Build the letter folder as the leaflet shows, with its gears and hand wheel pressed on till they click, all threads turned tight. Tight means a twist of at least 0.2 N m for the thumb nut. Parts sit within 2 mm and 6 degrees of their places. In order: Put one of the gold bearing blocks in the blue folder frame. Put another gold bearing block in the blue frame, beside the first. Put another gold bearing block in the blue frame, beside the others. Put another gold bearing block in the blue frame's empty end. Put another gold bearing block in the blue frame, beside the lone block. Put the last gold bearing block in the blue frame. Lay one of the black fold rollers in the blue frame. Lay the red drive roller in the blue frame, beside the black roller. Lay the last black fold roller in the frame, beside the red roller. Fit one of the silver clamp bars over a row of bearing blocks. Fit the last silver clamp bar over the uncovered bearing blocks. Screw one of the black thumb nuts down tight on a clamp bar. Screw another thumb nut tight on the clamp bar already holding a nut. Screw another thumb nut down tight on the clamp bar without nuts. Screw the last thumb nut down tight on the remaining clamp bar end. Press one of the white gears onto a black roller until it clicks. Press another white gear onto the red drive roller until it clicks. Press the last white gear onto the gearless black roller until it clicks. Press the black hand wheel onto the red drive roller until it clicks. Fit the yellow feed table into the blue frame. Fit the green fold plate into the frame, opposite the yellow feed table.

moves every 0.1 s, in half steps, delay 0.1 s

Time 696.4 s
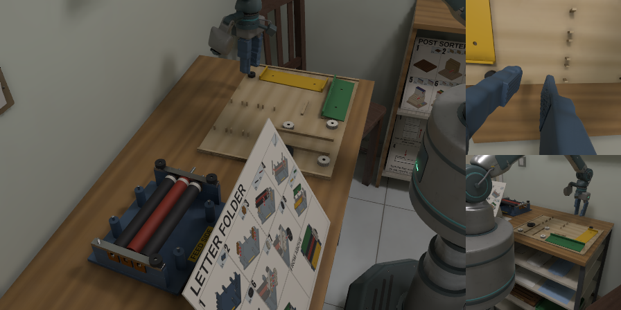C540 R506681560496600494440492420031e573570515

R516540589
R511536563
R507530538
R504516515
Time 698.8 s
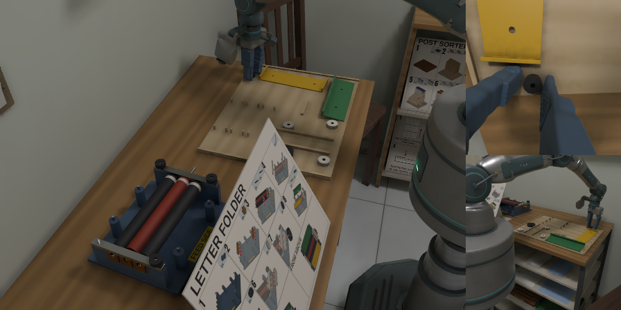C540 R508699577496600494439493421031e572588524

R500498497
hold
R503496498500500500480
hold
hold
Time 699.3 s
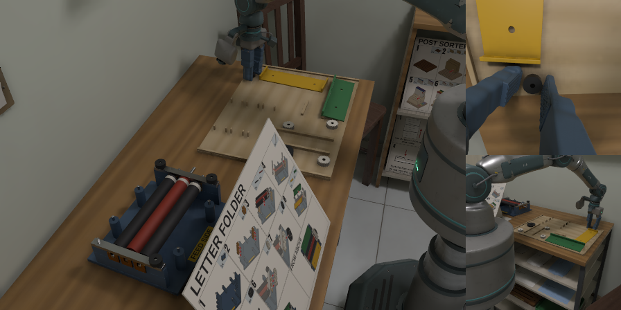C540 R508699577496600494439493421028e572588524

R500498497
hold
hold
R502486496
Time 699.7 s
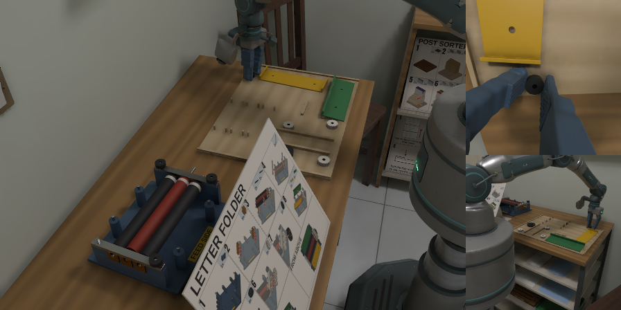C540 R508699577496600494439493421024e572588524

R502464496
R494446479503486500500
R484446447503464500500
R469454411503440500500
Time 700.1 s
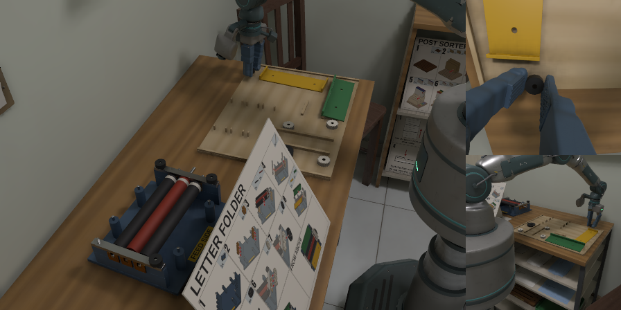C540 R507692575495600495444493417024e572580520

R460460386503422501500
R455464375504414500500
R454466374504412499500
R454466375502412500500
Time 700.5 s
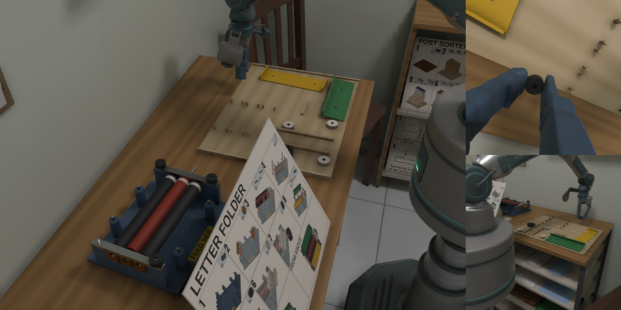C540 R500685556497600496488496401024e569572510

R456466375500412500500
R455466373500412500500
R454466373503412499500
R455466373503412499500
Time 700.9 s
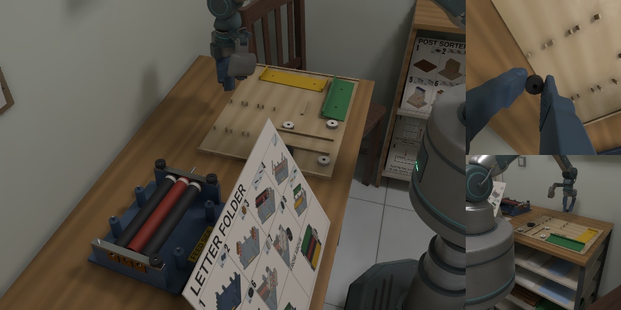C540 R490679531499600497548498412024e564565496

R455466375501412498500
R457468378500416500500
R459472387500420500500
R468482407500434500500
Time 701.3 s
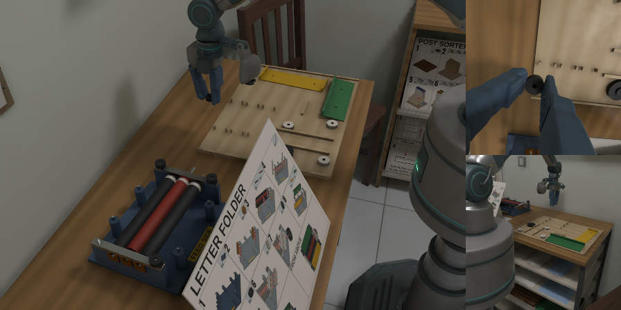C540 R480672502501600499593499463024e560561479

R477494434499452498500
R486502462500472500500
R496502484
hold
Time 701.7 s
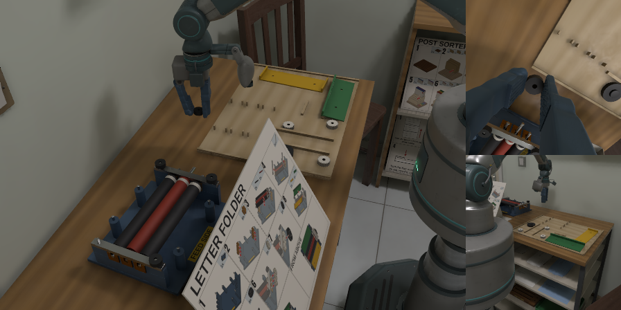C540 R475672490501600500600499493024e558563473

hold
hold
hold
hold
R502496504
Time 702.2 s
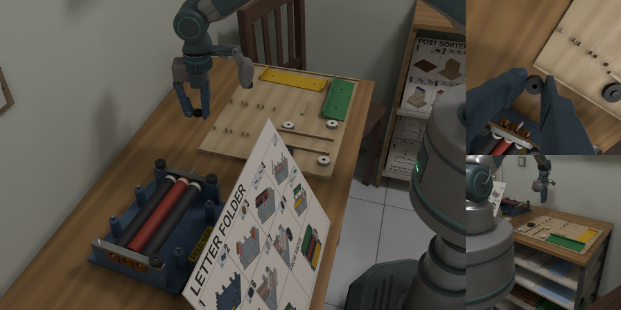C540 R475672490501600500600499492024e558562473

R502498506
hold
R504498502
hold
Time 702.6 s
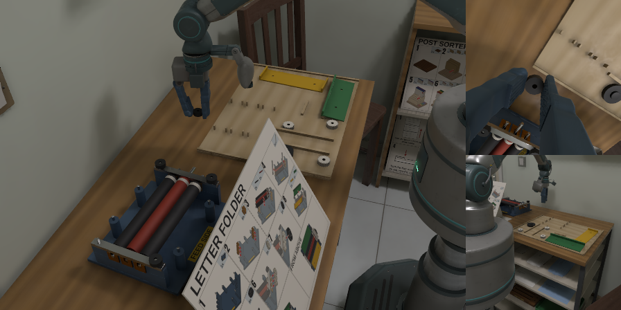C540 R475672490501600500600499492024e558563474

hold
hold
B501505500
B502514500
B503527500
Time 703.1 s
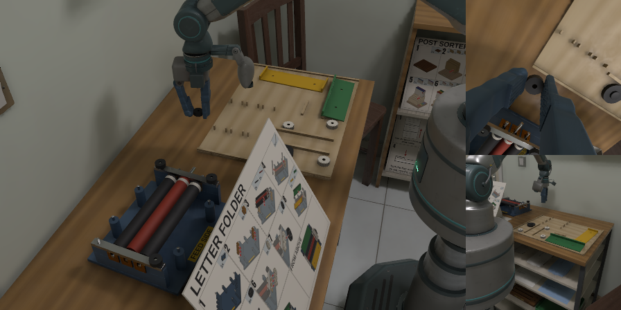C540 R475671490501600500600499492024e557562472

B504538500
B506549500
B507557500
B508564500
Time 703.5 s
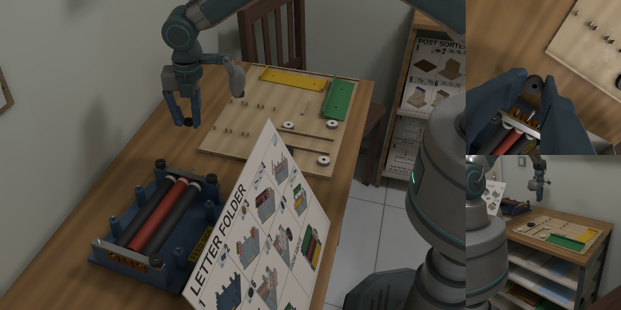C540 R467672475501600500600499492024e548562456

B508568500
B508571500
B508571500
B508569500
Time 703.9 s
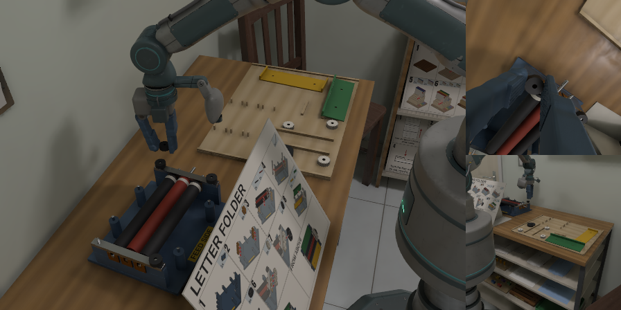C540 R455672454501600500600499492024e538562438

B508564500
B507558500
B506550500
B505540500
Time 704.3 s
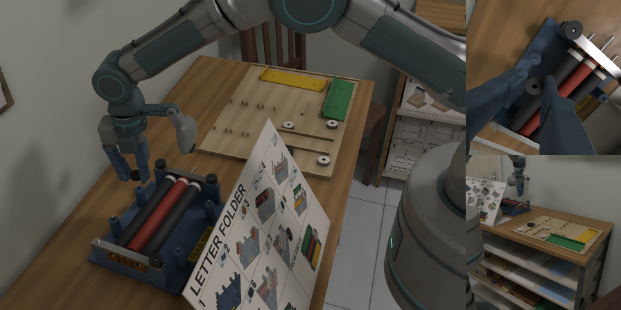C540 R443672431501600500600499492024e525562414

B504528500
B502516500
hold
hold
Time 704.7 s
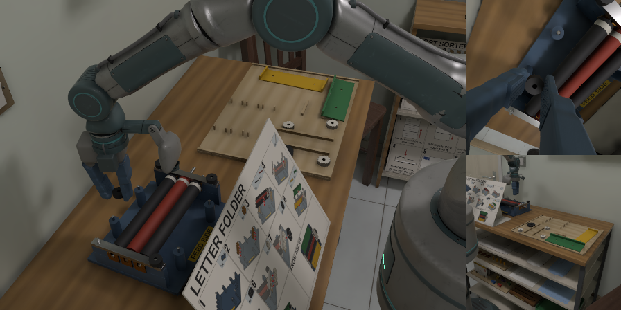C540 R436672420501600500600499492024e519562403

hold
hold
hold
hold
